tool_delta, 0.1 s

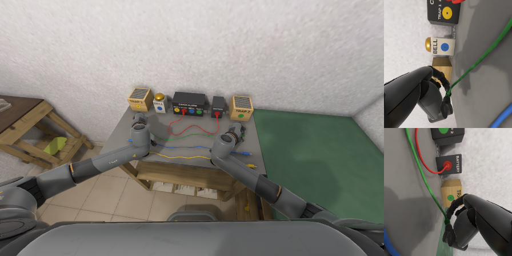R 259 552 381, 74 66 11, 4 -21 98, 1, tips 16 34 108, 25 57 110, 6 46 62, -14 43 55. L -312 555 456, -70 66 28, -22 17 -96, 1, tips 15 -34 107, 25 -57 110, 6 -46 62, -14 -43 56. Camera 1447, 0 79 62, 100 0 0

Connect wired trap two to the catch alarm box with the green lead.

R492509497483506494499t503511495i499487492m500499501r500500500 L519486466513504512499t505489495i499512492m500500500r500500500
